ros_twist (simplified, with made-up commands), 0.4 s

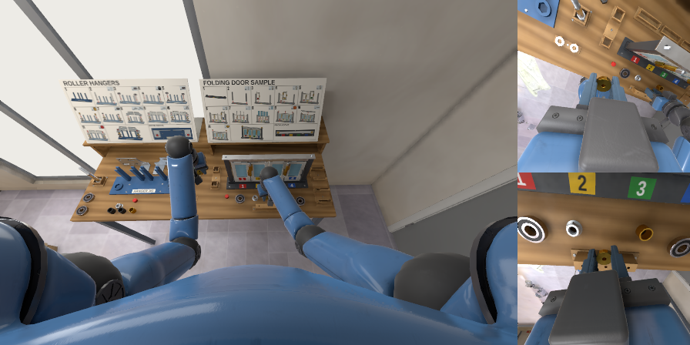R 504 -44 66, 0 -1 -100, 27 -96 1, 27. L 521 249 289, 22 1 -98, 27 -96 5, 26. Base. Head 0 58. Camera 100 0 956, 53 0 -85, 0 -100 0

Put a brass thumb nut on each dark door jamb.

right_twist: {linear: {x: 0.018, y: -0.093, z: 0.099}, angular: {x: 0.00, y: 0.00, z: 0.00}}
right_gripper: {position: 0.000}
left_twist: {linear: {x: 0.157, y: -0.138, z: -0.002}, angular: {x: 0.00, y: 0.33, z: -0.02}}
left_gripper: {position: 0.000}
cmd_vel: {linear: {x: 0.000, y: 0.000}, angular: {z: 0.000}}
head: {pan: 0.00, tilt: 0.00}
